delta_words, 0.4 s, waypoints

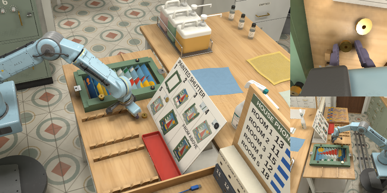R -46 1112 1121, 24 95 19, 62 0 -78, 37. Base. Camera 1968, 1 67 74, 100 -2 0

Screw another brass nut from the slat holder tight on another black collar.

R left 1 up 1 near 2 tipaway 7 tipright 10 B500500500
